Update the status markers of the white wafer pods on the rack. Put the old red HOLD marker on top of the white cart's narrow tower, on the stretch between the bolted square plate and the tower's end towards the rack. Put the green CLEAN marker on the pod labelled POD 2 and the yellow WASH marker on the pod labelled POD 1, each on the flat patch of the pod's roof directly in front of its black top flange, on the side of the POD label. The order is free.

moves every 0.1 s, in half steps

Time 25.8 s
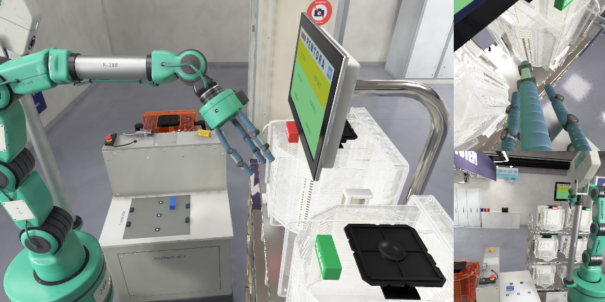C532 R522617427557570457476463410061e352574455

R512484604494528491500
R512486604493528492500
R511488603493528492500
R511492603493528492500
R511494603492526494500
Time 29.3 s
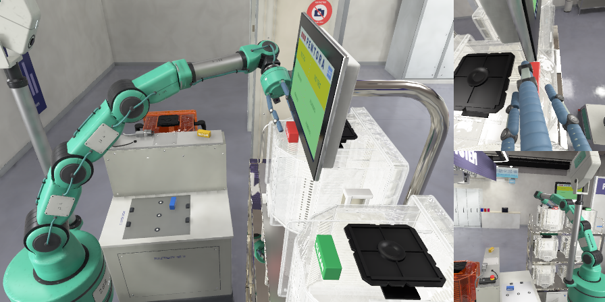C532 R552621484522550416423457454061e422604492

hold
hold
R500500500500500500460
R500500500500500500464
hold
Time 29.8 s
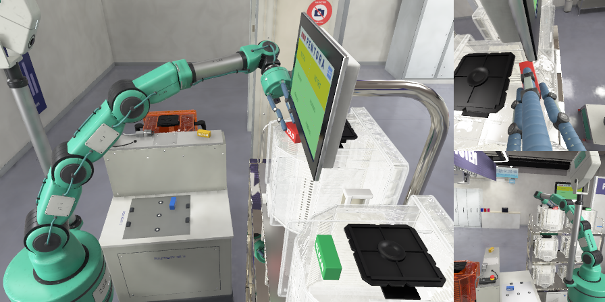C532 R552621484522550416423457454035e422604492

R499498502
R497490510
R494482525
R488474543500496500500
R484468555498492499500
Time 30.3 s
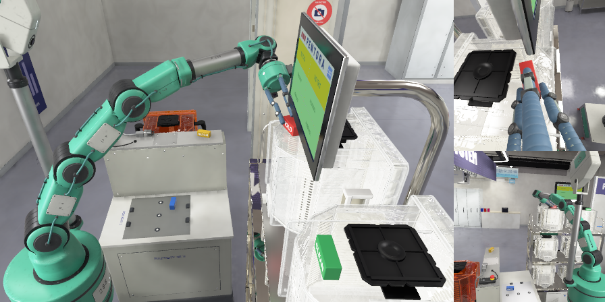C532 R551617491523550417424457452034e422604495

R482468554498490499500
R484476545500490500500
R494490525
hold
R500500500
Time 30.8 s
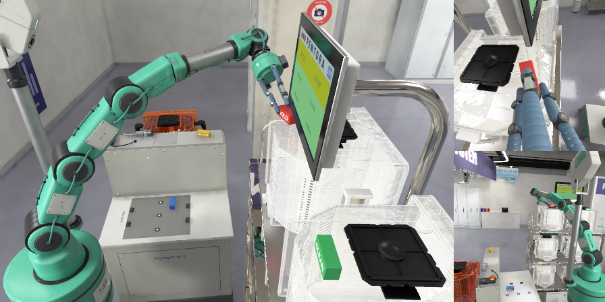C532 R548613499528550418426457448034e419603498

hold
hold
hold
R493494520500494500500
R479488544500490500500
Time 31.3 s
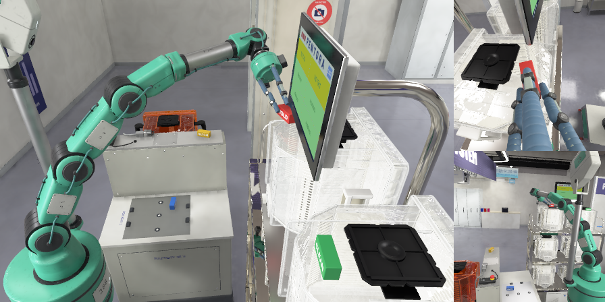C532 R547612501530550419428457446034e418602498

R464486568500484500500
R456492582502478501500
R448498589502472501500
R442502594504470501500
R441510596504466501500
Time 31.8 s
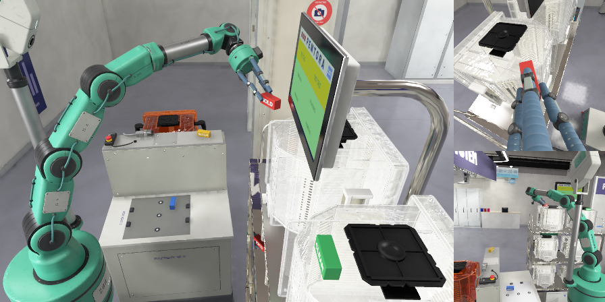C532 R536611522546550427440457433034e401594500

R442514594505464504500
R442516591505462504500
R444520588505462504500
R448526583505462506500
R449528582505462506500
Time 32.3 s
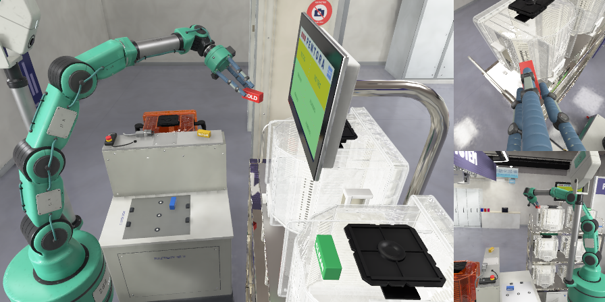C532 R520617547567553448468457416034e381585495

R451532576505462506500
R450534573505460506500
R453538570504460508500
R455540566502462507500
R458544563502462507500
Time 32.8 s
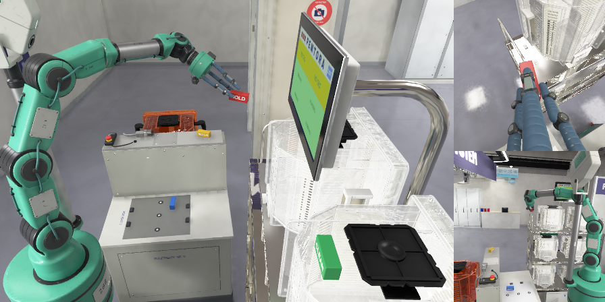C532 R506628569579558477504458409034e368580487

R458546563504460508500
R458546559504460508500
R460550557502460507500
R462552557501462506500
R464552555500462507500
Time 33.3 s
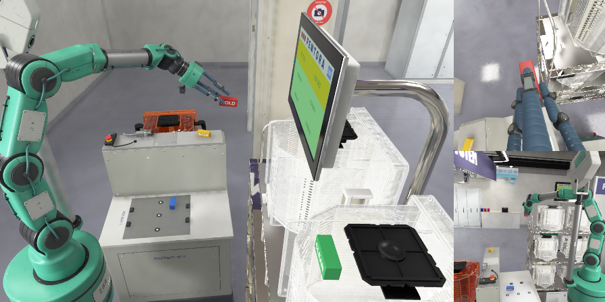C532 R495641585578562506538460417034e361578480

R464552555500460507500
R462554554501460506500
R464554555501460506500
R464552555501460506500
R465554556499460504500
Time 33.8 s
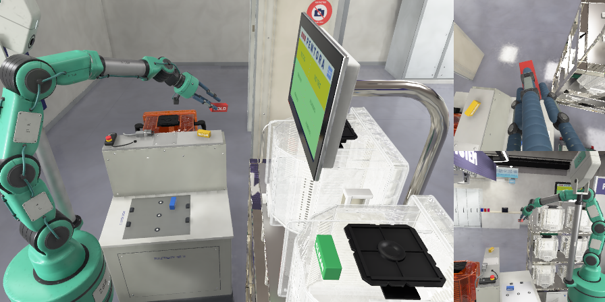C532 R484656600569565532566462436034e358578477

R465554556499460504500
R466554559499460504500
R467554558500460503500
R466550555502462501500
R470548550502464501500
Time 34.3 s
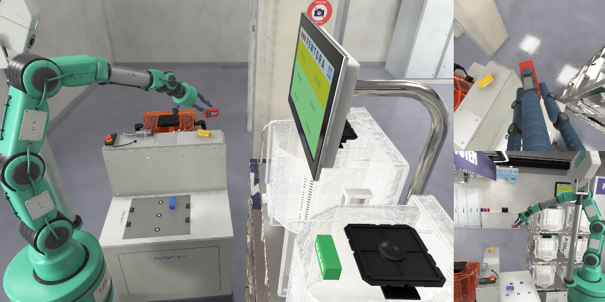C532 R475670615552567553585463463034e362578481

R471542548502466501500
R472542547503470500500
R472542547503470500500
R473542550503470500500
R470544553504468498500
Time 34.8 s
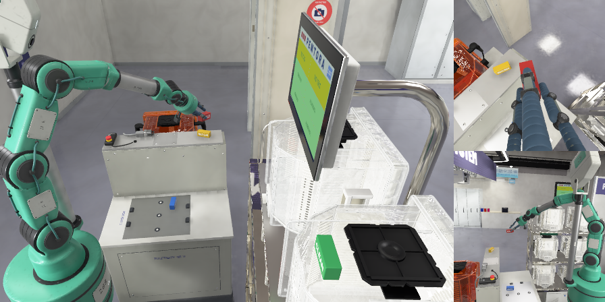C532 R467682628536566566592462488034e367581487

R466548555504466498500
R464552558507466498500
R462556564508464499500
R457562568510462500500
R454566571511460498500
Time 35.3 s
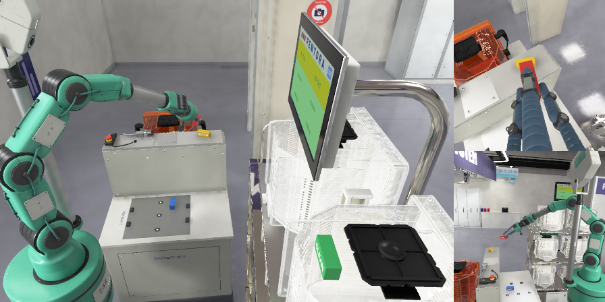C532 R456698645513562577591461516034e374595496

R453570572513462500500
R453572572514464501500
R454574571514466501500
R456574569514470501500
R456576565514474501500
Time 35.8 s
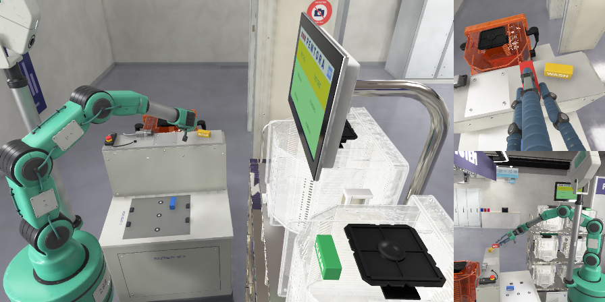C532 R444716662490555583583458537034e384615511

R464574555512480501500
R473568542509486502500
R483556530
R490544520
R496532509
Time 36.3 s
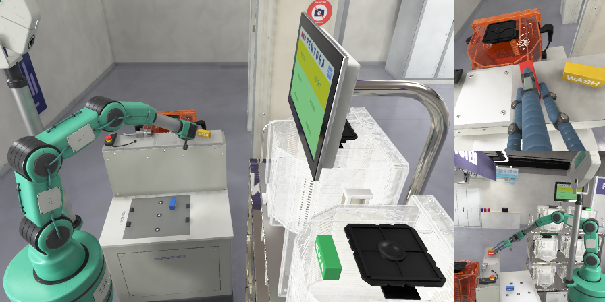C532 R436734673481550584579457544034e388629521

R501524506
R500518503
R500514500
hold
hold
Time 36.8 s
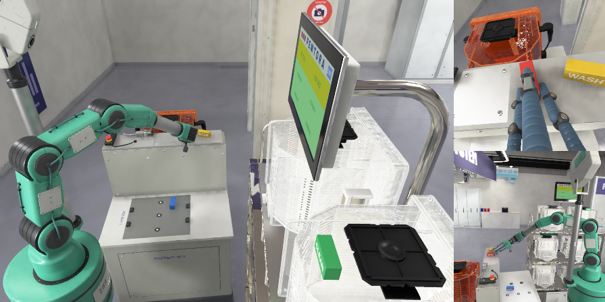C532 R437737674481549585579456543034e389632523

R500506500497500500516
hold
hold
hold
hold
hold
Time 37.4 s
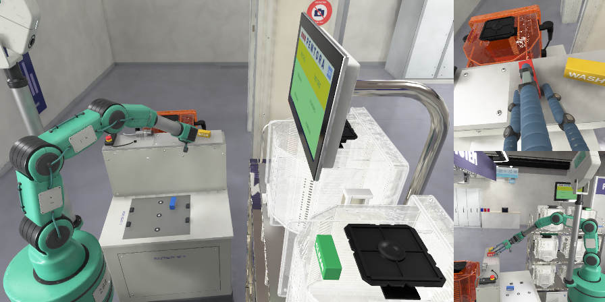C532 R437738674481550584579457543051e389632523

R500498497
R501488496
R502472491
R506454495
R515448504
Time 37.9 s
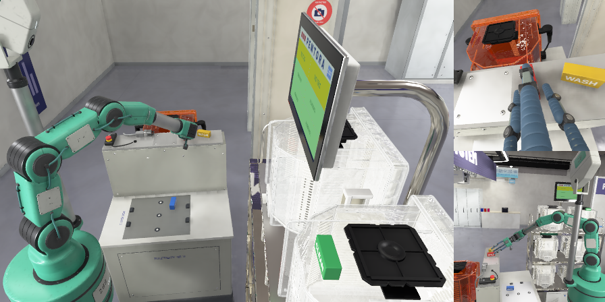C532 R437731673481550584579457543051e388629521

R524454521497502500500
R531470536496504499500
R525486534487512498500
R516498519480522497500
R510496507478530496500
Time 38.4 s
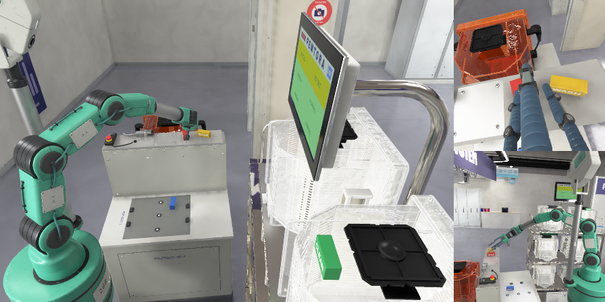C532 R444726679491559580583460539051e389624525

R508500506477532498500
R508500506478532499500e472472514
R506500505480532500500
R506498502483532500500
R506498505487530500500
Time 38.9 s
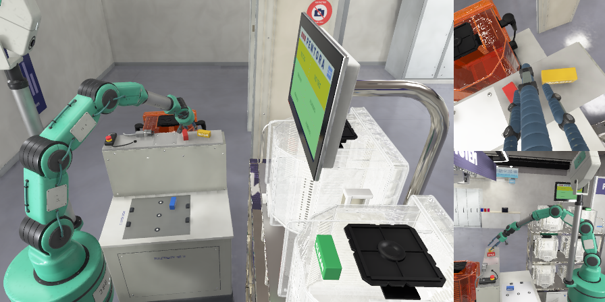C532 R446726681512572568592466519051e383615530

R505502504490528500500
R505500504492530501500
R505502504493530502500e488480523
R503502502494528501500
R505498504497528500500
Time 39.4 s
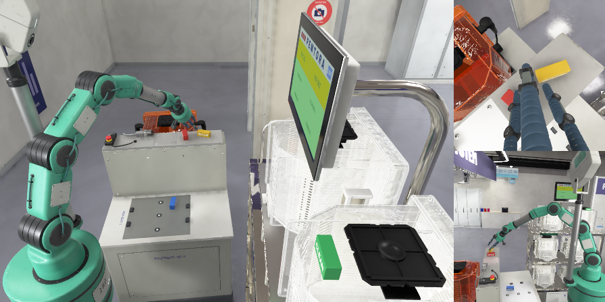C532 R447726682528576558595468497051e380610536

R505504504498530499500
R506500505501534498500
R506496502501536498500
R506498505502538497500
R509500504504538495500
